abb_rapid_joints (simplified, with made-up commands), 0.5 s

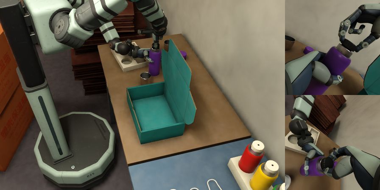R joints 139 28 10 113 -7 -11 -68, 487 -170 931, 0 0 -100, 58 82 0, 30, tips 13 17 104, 21 60 105, 6 59 105, -8 36 47. L joints 65 3 50 75 -49 25 -18, 487 -185 846, 5 -100 -8, -100 -5 -1, 42, tips 13 -12 104, 18 -67 104, 4 -67 105, -11 -69 102. Torso joints 714. Base. Camera -126 -1094 1673, 36 61 -71, 87 -50 1
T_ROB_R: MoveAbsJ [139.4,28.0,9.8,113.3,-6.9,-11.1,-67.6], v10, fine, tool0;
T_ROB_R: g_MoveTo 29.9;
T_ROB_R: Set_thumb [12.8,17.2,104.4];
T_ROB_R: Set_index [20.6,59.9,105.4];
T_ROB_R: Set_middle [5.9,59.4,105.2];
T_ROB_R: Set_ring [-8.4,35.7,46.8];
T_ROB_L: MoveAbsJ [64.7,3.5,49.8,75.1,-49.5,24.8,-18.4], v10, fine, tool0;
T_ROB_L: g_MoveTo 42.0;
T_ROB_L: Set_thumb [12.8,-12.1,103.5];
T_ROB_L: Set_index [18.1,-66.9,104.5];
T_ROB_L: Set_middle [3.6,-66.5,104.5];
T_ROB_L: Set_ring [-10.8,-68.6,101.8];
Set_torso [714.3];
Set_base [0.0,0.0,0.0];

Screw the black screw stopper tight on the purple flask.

T_ROB_R: MoveAbsJ [141.8,13.2,20.5,125.5,25.1,18.4,2.1], v150, fine, tool0;
T_ROB_R: g_MoveTo 14.4;
T_ROB_R: Set_thumb [17.9,51.7,90.8];
T_ROB_R: Set_index [17.8,41.4,100.3];
T_ROB_R: Set_middle [4.2,42.5,98.1];
T_ROB_R: Set_ring [-8.4,35.4,47.0];
T_ROB_L: MoveAbsJ [64.7,3.5,49.8,74.9,-49.2,24.7,-18.1], v10, fine, tool0;
T_ROB_L: g_MoveTo 27.1;
T_ROB_L: Set_thumb [16.2,-50.1,91.5];
T_ROB_L: Set_index [17.1,-45.0,100.5];
T_ROB_L: Set_middle [3.6,-54.7,101.5];
T_ROB_L: Set_ring [-10.5,-60.9,100.6];
Set_torso [715.6];
